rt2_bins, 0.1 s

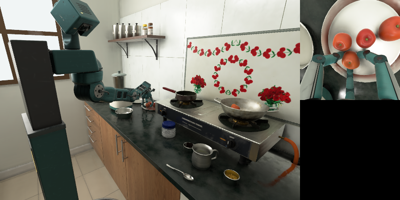R 714 321 29, 25 12 -96, -50 -83 -23, 39, tips 0 -27 151, 25 15 152, -24 14 152. Base. Camera -181 -695 503, 64 71 -30, 74 -67 0

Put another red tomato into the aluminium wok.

0 126 126 140 128 128 128 213 128 128 128 128 128 128 128 128 128 128 128 128
